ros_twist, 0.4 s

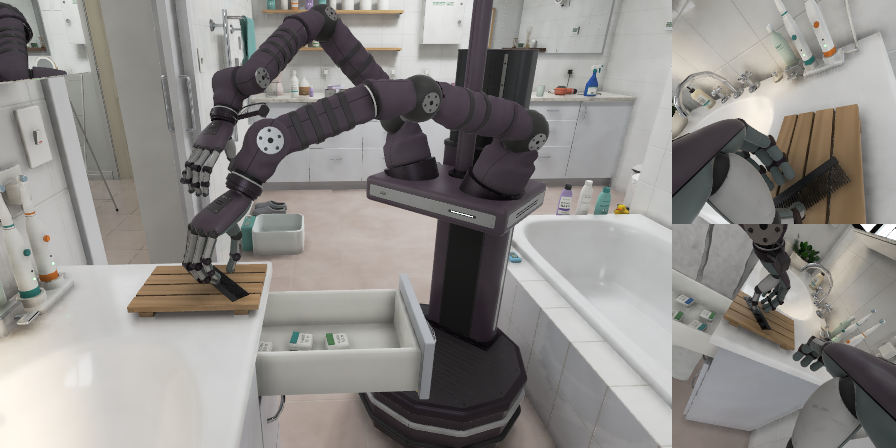R 657 -279 254, 0 0 -100, 89 45 0, 114, tips 15 -48 120, 21 134 123, 4 134 123, -13 134 119, -31 134 100. L 837 -41 186, 0 0 -100, -99 12 0, 27, tips 15 -21 139, 21 -63 140, 4 -64 140, -13 -64 136, -28 -66 121. Camera 1197 576 564, -68 -62 -39, -67 74 0

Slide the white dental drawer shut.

right_twist: {linear: {x: 0.000, y: 0.000, z: 0.000}, angular: {x: 0.00, y: 0.00, z: 0.00}}
right_gripper: {position: 0.114}
right_thumb: {thumb_x: 0.000, thumb_y: 0.000, thumb_z: 0.000}
right_index: {index_x: 0.000, index_y: 0.000, index_z: 0.000}
right_middle: {middle_x: 0.000, middle_y: 0.000, middle_z: 0.000}
right_ring: {ring_x: 0.000, ring_y: 0.000, ring_z: 0.000}
right_little: {little_x: 0.000, little_y: 0.000, little_z: 0.000}
left_twist: {linear: {x: -0.084, y: 0.105, z: 0.059}, angular: {x: -0.06, y: -0.13, z: -0.17}}
left_gripper: {position: 0.036}
left_thumb: {thumb_x: 0.000, thumb_y: 0.000, thumb_z: 0.000}
left_index: {index_x: 0.000, index_y: 0.000, index_z: 0.000}
left_middle: {middle_x: 0.000, middle_y: 0.000, middle_z: 0.000}
left_ring: {ring_x: 0.000, ring_y: 0.000, ring_z: 0.000}
left_little: {little_x: 0.000, little_y: -0.003, little_z: 0.000}
